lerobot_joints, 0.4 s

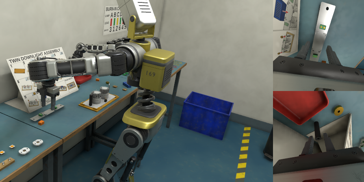R joints 68 29 -70 42 -84 68 116, 622 -218 70, 17 44 -88, -93 37 0, 32. L joints 79 40 -102 96 -101 72 -32, 447 175 47, 1 0 -100, -100 2 -1, 52. Torso joints 439. Base. Camera -421 1150 713, 33 -86 -38, -90 -41 13
{"right_j1.pos": 68.3, "right_j2.pos": 28.7, "right_j3.pos": -69.6, "right_j4.pos": 42.3, "right_j5.pos": -84.4, "right_j6.pos": 68.1, "right_j7.pos": 116.3, "right_grip.pos": 29, "left_j1.pos": 79.4, "left_j2.pos": 40.1, "left_j3.pos": -101.7, "left_j4.pos": 96.2, "left_j5.pos": -100.8, "left_j6.pos": 72.4, "left_j7.pos": -32.4, "left_grip.pos": 48, "t1.pos": 439.4, "forward.pos": 0.0, "left.pos": 0.0, "turn_left.pos": 0.0}

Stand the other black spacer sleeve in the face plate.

{"right_j1.pos": 67.5, "right_j2.pos": 27.8, "right_j3.pos": -69.6, "right_j4.pos": 40.8, "right_j5.pos": -84.4, "right_j6.pos": 67.3, "right_j7.pos": 115.3, "right_grip.pos": 29, "left_j1.pos": 79.4, "left_j2.pos": 40.1, "left_j3.pos": -101.7, "left_j4.pos": 96.2, "left_j5.pos": -100.8, "left_j6.pos": 72.4, "left_j7.pos": -32.4, "left_grip.pos": 48, "t1.pos": 439.4, "forward.pos": -0.1, "left.pos": 0.0, "turn_left.pos": 0.0}
